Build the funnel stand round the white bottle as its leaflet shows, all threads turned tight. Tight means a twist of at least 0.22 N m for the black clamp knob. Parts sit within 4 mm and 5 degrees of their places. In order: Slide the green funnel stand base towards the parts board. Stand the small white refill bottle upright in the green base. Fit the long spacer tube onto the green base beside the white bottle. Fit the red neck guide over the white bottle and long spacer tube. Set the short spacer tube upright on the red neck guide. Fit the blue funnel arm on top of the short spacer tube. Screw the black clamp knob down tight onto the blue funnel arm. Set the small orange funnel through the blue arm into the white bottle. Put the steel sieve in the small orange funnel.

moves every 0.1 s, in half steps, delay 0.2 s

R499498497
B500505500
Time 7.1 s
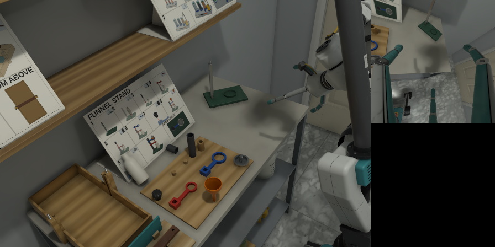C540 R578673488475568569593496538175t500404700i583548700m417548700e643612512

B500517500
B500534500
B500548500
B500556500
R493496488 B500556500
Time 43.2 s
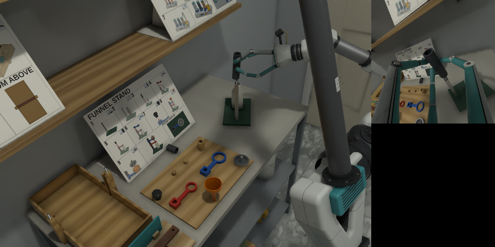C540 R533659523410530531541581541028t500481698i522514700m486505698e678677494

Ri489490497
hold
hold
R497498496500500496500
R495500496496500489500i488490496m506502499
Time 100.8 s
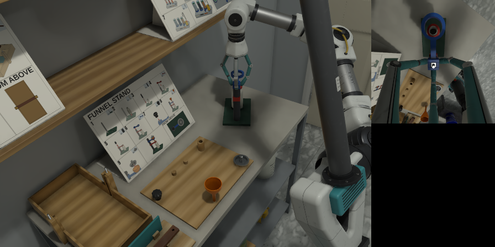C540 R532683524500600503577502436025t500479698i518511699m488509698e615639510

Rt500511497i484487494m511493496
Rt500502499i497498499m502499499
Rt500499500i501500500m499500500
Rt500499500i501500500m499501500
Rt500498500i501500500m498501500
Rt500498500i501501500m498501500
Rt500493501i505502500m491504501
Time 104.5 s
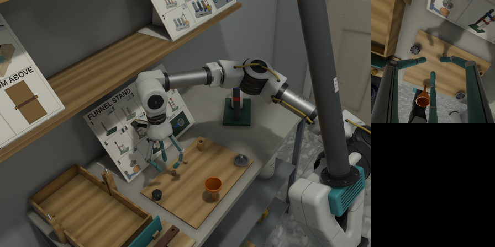C540 R457706435500600500563500578044t500472699i525514700m476514699e537647471

R475520464
R489510481
R499502493499498502500
hold
hold
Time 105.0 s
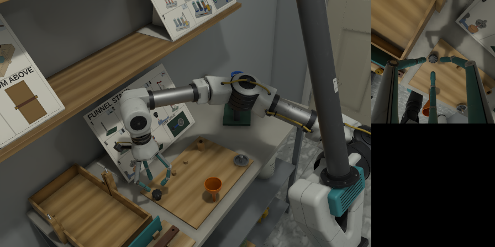C540 R450710427501600500555500583044t500472699i525514700m476514699e531650463

hold
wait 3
R502498501
hold
hold
hold
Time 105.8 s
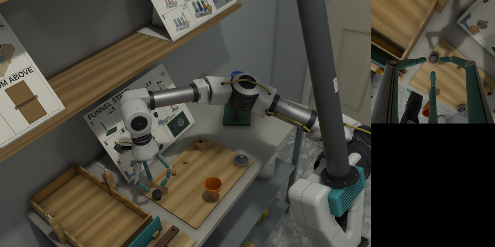C540 R451710427500600500555500584044t500472699i525514700m476514699e531650463

hold
R503518499e500506504
R504540500502500501500
R504556500
R502558501
R502554501
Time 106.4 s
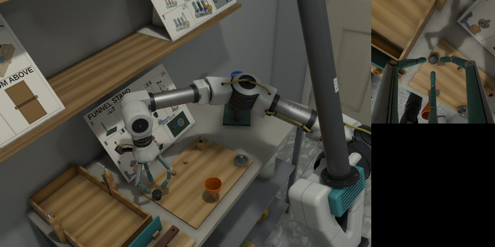C540 R451716427500600500555500584044t500472699i525514700m476514699e531651465

R500548500
R503534499
hold
hold
hold
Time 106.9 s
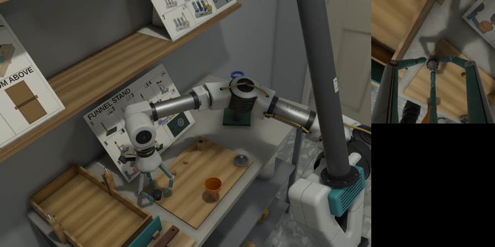C540 R451724427500600500555500584044t500472699i525514700m476514699e531655467

hold
Rt500504500i495498500m504498500
hold
Rt500504500i495497500m504498500
Rt500504500i496497500m504498500
Ri496497500m504498500
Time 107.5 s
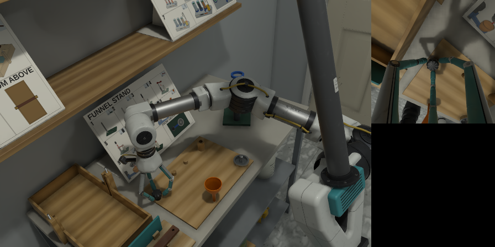C540 R451724427500600500555500584034t500476699i520512700m479512699e531656467

Rt500499500i499500500m504498500
Rt500506498i491495496m508495497
Rt500514495i481489492m517490493
Rt500521493i474485489m525486489
hold
hold
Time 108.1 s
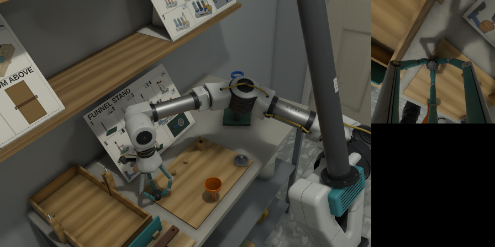C540 R451724427500600500555500584028t500479698i517510699m482510699e531656467

Ri476485490m524485490
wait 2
R504482502
R509464509
R528446531500494500500
R546438553500486500500
R565436577500472500500
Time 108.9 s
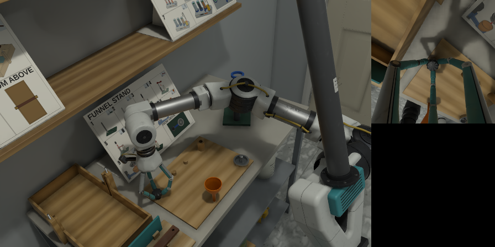C540 R451721428500600500555500584028t500479698i516510699m482510699e532654468

R576436591500462500500
R584436599500454500500
R588438604500450500500
R588438604501450498500
R588442604499450497500
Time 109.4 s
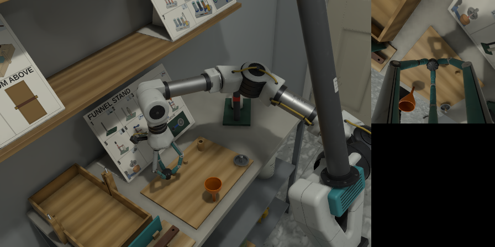C540 R464709444499600500536500593028t500479698i516510699m482510699e546648484

R587442601499450497500
R587442601499452497500e592490563
R587442601501452498500e595472551
R587440601501454498500e599468544
R587440601501454498500e601470539
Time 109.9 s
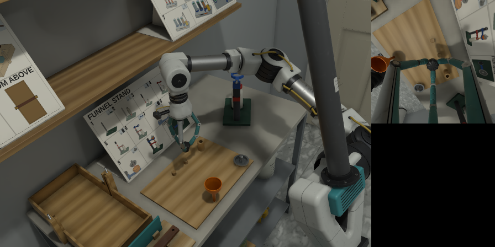C540 R483697466499600499500501600028t500479698i516510699m482510699e565645498

R588440599501456498500e598466531
R587440601501456498500e602462524
R588436599501456498500e599460516
R588436599500456500500i477484490m524484489e594464511
R585440602500458500500e589472509
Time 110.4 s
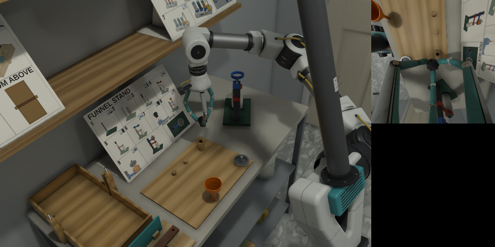C540 R501685487500600500469500595028t500479698i516510699m482510699e585637504

R585440602500460500500e580482509
R586438600501460498500e572490507
R587440601501460498500e566490505
R585446602501462498500e562488500
R582452598501470498500e556488498
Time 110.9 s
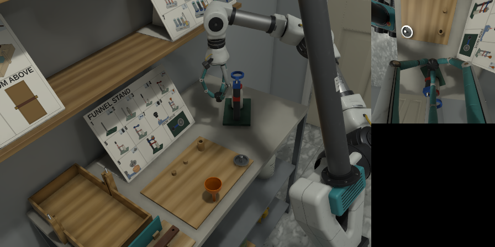C540 R516675505500600499447500585028t500479698i517509699m483510699e601633505

R575460589503478499500
R559480568503486499500
R539498545
R521504521
hold
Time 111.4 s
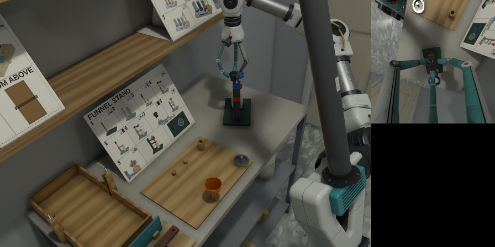C540 R531668523500600499433500574028t500479698i517509699m483510699e611631506

R503500499
hold
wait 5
R498496495
hold
hold
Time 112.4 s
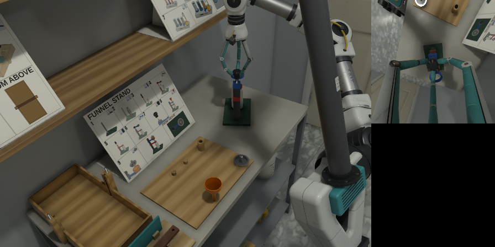C540 R532669526500600500432500573028t500479698i517509699m483510699e612632506

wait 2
R500500496
R500504496499500502500t500518495i477485491m523483490
R497508496
R499512497
R499514497
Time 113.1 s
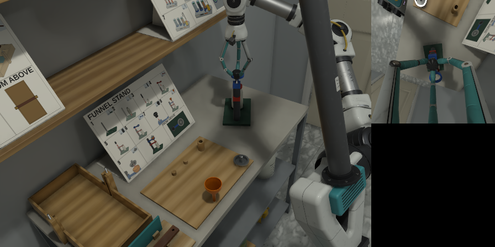C540 R532669525500600500432500573028t500478698i516509699m482509699e612632506

R500514496
R500514496
R500514496
R499514497
R499514497
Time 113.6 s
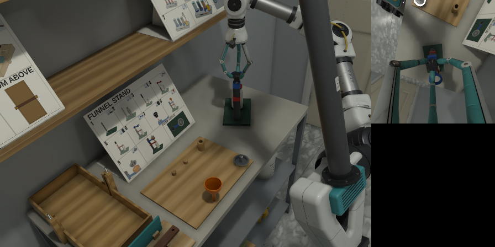C540 R532672525499600500432500573028t500478698i516509699m482509699e613634507

R500512496
R500496496t500520494i479485491m525485489
hold
hold
hold
